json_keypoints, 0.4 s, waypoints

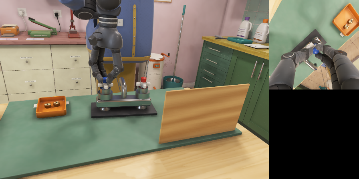R 705 -187 154, -2 -2 -100, -74 -67 3, 5, tips 0 -14 175, 15 14 176, -15 14 178. Base. Camera 1365 -271 410, -88 26 -41, 25 97 6
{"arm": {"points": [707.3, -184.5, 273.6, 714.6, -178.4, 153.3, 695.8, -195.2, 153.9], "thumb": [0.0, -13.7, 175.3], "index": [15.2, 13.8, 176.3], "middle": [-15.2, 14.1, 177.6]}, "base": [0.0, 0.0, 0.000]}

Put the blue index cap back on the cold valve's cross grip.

{"arm": {"points": [708.1, -184.7, 272.0, 713.2, -180.3, 151.7, 698.4, -193.7, 152.3], "thumb": [0.0, 13.4, 161.0], "index": [15.2, -7.0, 167.2], "middle": [-15.2, -10.8, 166.3]}}
